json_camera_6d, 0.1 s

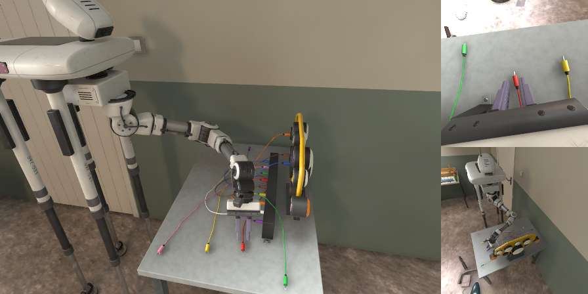R 78 304 900, -1 100 1, -100 -1 8, 22. Base. Camera 1517, -3 -86 -50
{"arm": {"position": [0.078, 0.304, 0.900], "rotation": [-0.077, 0.007, -0.997, -0.997, -0.008, 0.077], "gripper": 0.022}, "base": [0.000, 0.000, 0.000]}

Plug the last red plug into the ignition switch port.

{"arm": {"position": [0.078, 0.322, 0.907], "rotation": [-0.087, -0.003, -0.996, -0.996, -0.017, 0.087], "gripper": 0.022}, "base": [0.000, 0.000, 0.000]}
